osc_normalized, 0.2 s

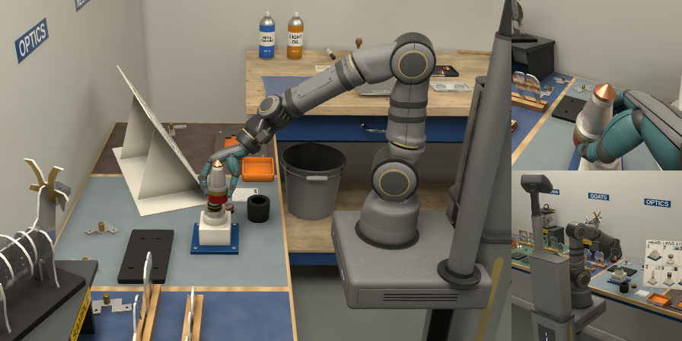R 455 31 1003, 10 52 -85, 98 -20 0, 37, tips 12 14 104, 17 64 105, 3 64 105. Base. Camera 398 1151 1648, -2 -88 -47, -100 1 1

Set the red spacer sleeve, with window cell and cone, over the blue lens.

[0.022, -0.098, -0.085, 0.000, 0.000, -0.062, 0.45, 0.000, 0.000, 0.000, 0.000, 0.000, 0.000, 0.000, 0.000, 0.000, 0.000, 0.000, 0.000]
